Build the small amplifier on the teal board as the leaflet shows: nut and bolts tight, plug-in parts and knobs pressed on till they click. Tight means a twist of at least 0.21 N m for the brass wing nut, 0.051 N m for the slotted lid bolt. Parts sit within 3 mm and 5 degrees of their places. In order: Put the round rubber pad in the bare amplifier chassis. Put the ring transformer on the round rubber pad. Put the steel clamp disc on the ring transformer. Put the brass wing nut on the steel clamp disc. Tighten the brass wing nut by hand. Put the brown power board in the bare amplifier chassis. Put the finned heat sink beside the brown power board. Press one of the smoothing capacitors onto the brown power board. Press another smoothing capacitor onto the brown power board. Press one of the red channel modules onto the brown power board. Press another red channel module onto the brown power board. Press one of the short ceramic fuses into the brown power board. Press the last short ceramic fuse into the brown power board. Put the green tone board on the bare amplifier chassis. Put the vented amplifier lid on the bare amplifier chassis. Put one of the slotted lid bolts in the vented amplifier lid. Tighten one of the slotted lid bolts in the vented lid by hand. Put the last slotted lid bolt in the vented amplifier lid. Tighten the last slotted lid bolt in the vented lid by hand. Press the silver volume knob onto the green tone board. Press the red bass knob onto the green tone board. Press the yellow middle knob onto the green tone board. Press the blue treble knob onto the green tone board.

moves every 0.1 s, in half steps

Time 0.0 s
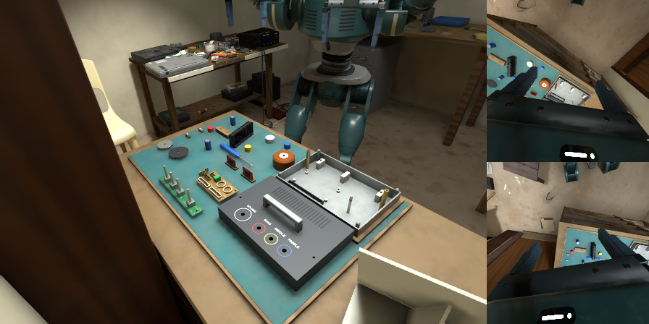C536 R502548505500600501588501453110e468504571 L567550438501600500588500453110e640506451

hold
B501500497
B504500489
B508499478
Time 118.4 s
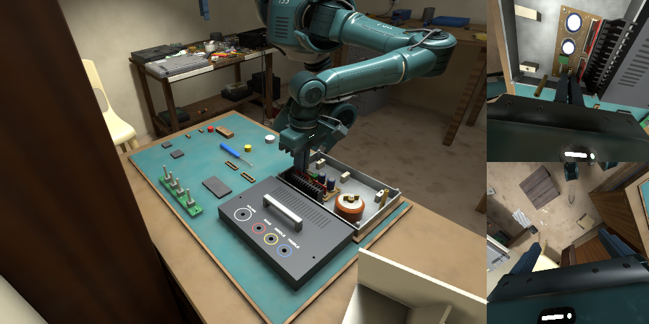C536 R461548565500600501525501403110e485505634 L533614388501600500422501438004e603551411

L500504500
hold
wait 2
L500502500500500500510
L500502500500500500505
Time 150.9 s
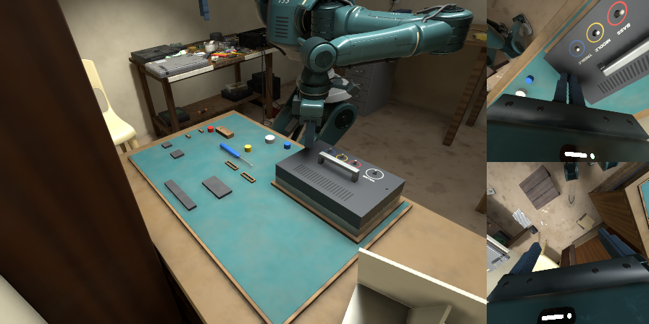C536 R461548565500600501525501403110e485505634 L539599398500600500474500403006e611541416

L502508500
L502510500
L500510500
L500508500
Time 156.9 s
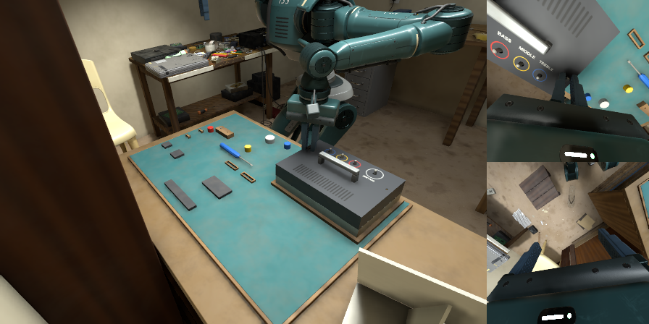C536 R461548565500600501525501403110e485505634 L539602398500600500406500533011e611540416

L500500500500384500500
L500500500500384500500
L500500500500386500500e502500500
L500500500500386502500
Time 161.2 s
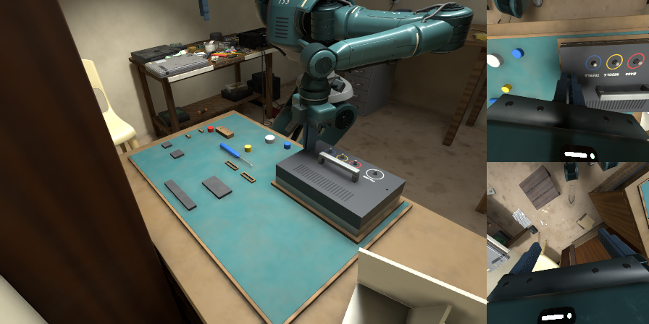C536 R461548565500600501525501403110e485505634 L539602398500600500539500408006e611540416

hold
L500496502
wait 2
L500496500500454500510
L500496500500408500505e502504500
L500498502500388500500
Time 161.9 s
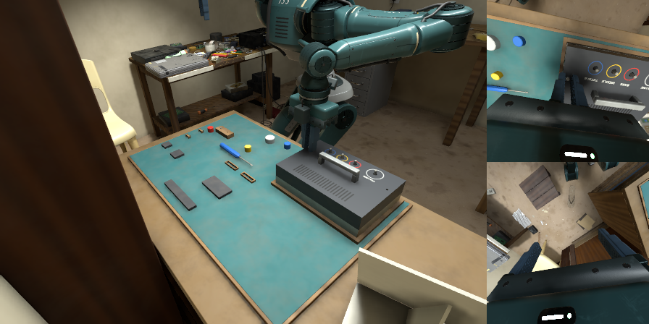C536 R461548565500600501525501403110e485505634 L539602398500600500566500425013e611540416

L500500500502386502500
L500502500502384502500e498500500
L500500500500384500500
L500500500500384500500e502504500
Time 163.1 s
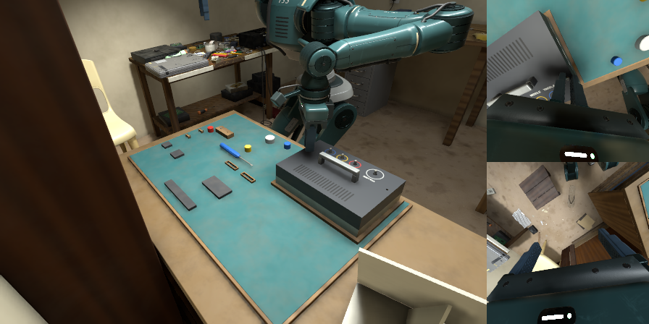C536 R461548565500600501525501403110e485505634 L539602398500600500491500600011e611540416

L500500500502386500500
L500500500500386500500e502502500
L500500500500384500500
L500500500500386502500
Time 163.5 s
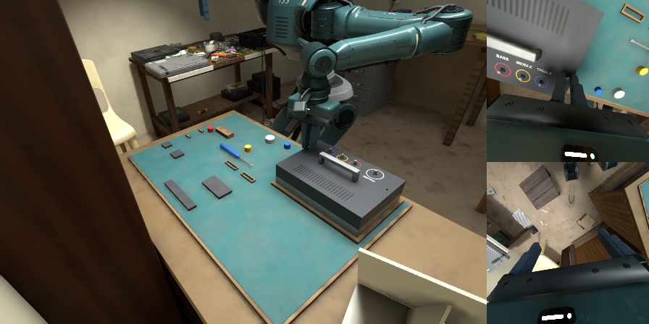C536 R460548565500600501525501403110e485505634 L539602398500600500427500569011e611541416

L498500500500384502500e500502500
L500500500502384500500
L500500500502386500500
L500500500500384500500e502502500
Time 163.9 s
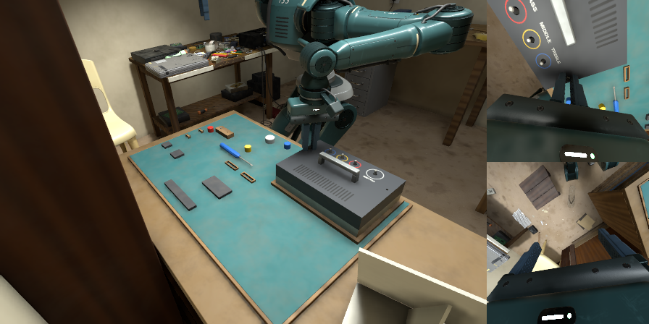C536 R461548565500600501525501403110e485505634 L539602398500600500402500481011e611540416

L500500502500386500500
L500500500502384500500
L500500500502388502500e498502500
L500500500500386500500
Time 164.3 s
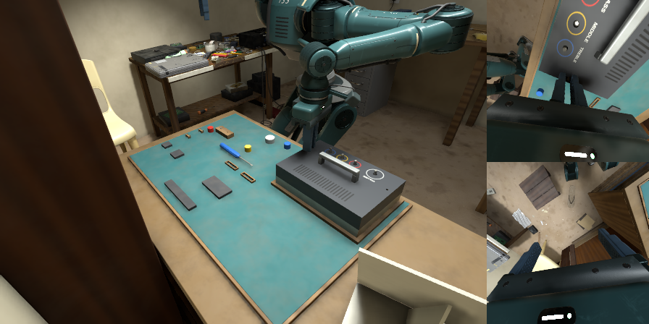C536 R461548565500600501525501403110e485505634 L539602398500600500447500415011e611540416

L500500500500400500489
L500500500500478500500e500500500
L500500500500562500500
L500500500500606500500e500502500
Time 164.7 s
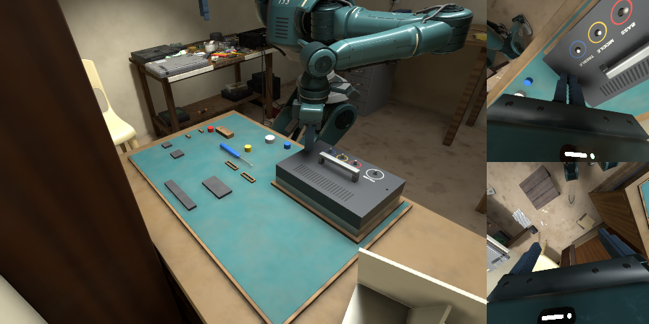C536 R461548565500600501525501403110e485505634 L539602398500600500464500407006e611540416

L500500500500614500500
L500500500498616500500e498500500
L500500500498614498500
L500500500498616498500e502502500
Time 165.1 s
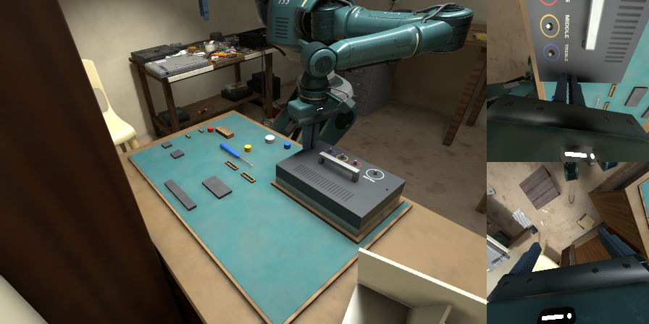C536 R461548565500600501525501403110e485505634 L539602398500600500411500454006e611540416

L500500500500614500500
L500500500500614500500e500504500
L500500500500616500500
L500500500498616500500e504502502
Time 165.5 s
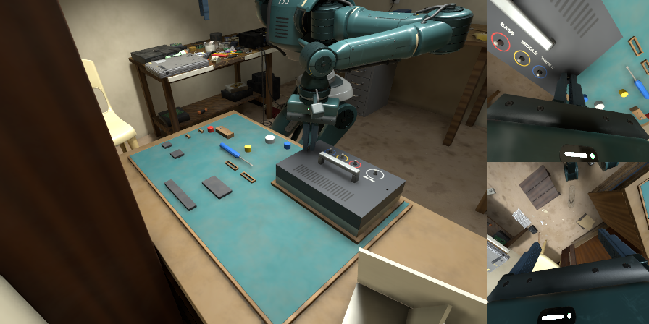C536 R461548565500600501525501403110e485505634 L539602398500600500410500544006e611540416

L500500500498614500500
L500500500500614500500e500502500
L500500500500616500500
L500500500500616500500e500500500
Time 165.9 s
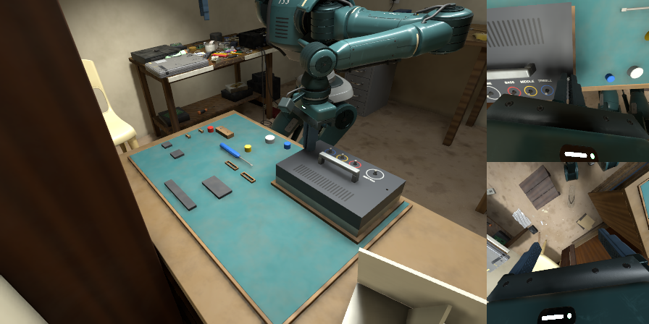C536 R461548565500600501525501403110e485505634 L539602398500600500462500593006e611540416

L500500500498616500500
L500500502498614500500e498500500
L500500502498612498500
L500500502500616498500e498502498
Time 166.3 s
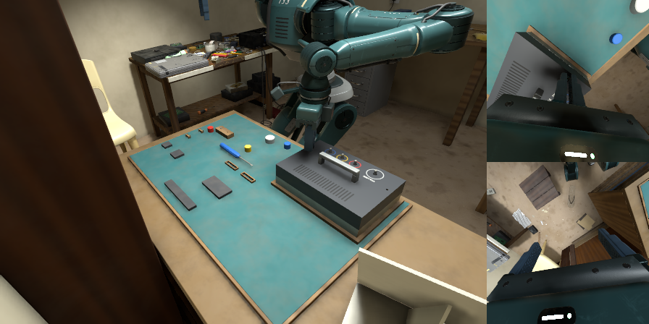C536 R461548565500600501525501403110e485505634 L539602398500600500552500585006e611540416

L500500502500616498500
L500500502500614500500e500506500
L500500502500616500500
L500500502500616500500
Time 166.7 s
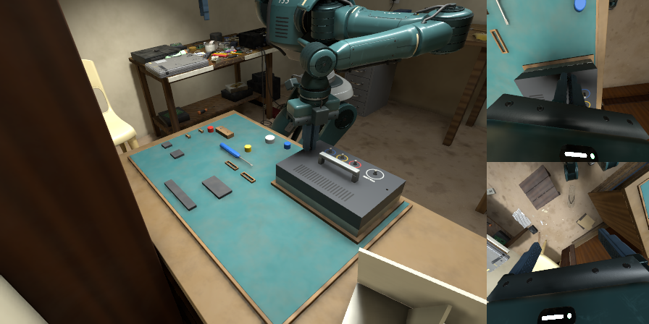C536 R461548565500600501525501403110e485505634 L539602398500600500598500518006e611540416

L500500502500614498500e496500498
L500500502500616498500
L500500502500616498500e498504498
L500500502500616500500
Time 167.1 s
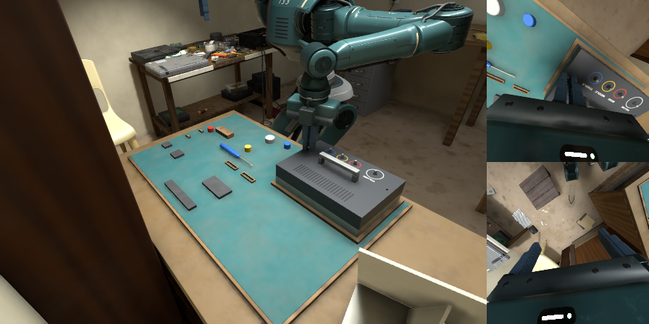C536 R461548565500600501525501403110e485505634 L539602398500600500579500439006e611540416

L500498502500606500500
L500498502500568500500e500504500
hold
L500498502500504500500
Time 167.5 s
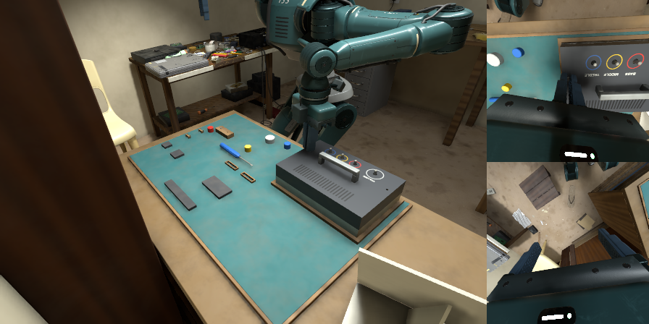C536 R461548565500600501525501403110e485505634 L539602398500600500540500408006e611540416

hold
L500498502500492500510
L500498502500452500505
L500498502500410500500
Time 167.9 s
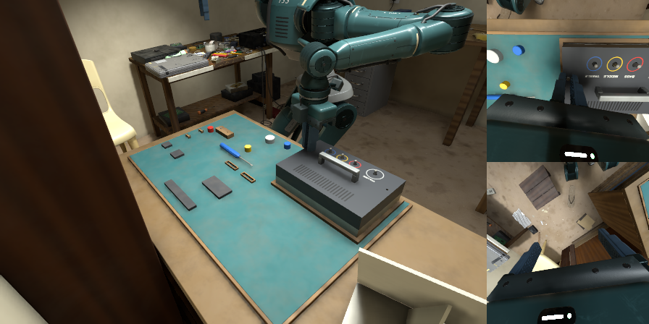C536 R461548565500600501525501403110e485505634 L539602398500600500544500410011e611540416

L502500500502390500500e500504500
L500502498502388500500
L500500498500386500500
L500500500500386500500e500498500
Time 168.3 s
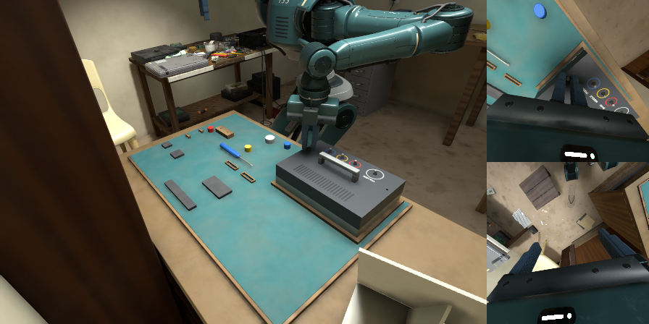C536 R461548565500600501525501403110e485505634 L539602398500600500598500478011e611540416

L500500500500386502500
L500500500500384502500e504506502
L500500500502384502500
L500500500502384500500
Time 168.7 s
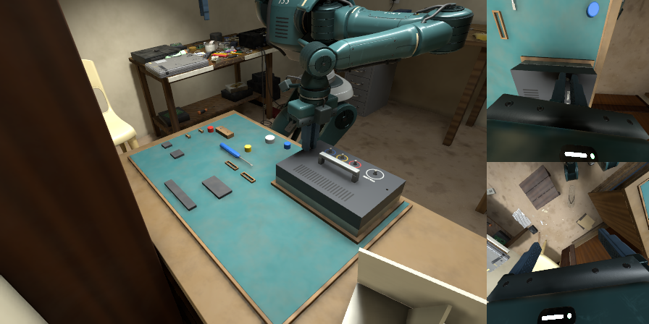C536 R461548565500600501525501403110e485505634 L539602398500600500588500548011e611540416

L500500500502384500500e502502500
L500500500500386500500
L500500500500384500500e502506500
L500500500500384500500
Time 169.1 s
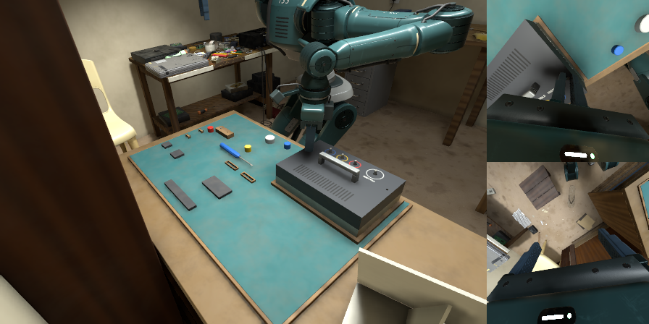C536 R461548565500600501525501403110e485505634 L539602398500600500512500599011e611540416

L500500500500386502500
L500500500500386502500e502500502
L500500500502384500500
L500500500502384500500e496502498
